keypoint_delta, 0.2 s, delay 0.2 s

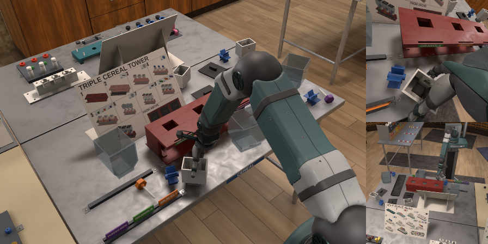R 7 936 819, -23 89 -38, 14 42 90, 96, tips 15 -11 124, 21 104 125, 4 104 125. Base. Camera 1811, -3 66 75, 100 4 0

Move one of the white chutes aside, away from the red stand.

R500500500502505511498494489t500509501i500491501m500493500
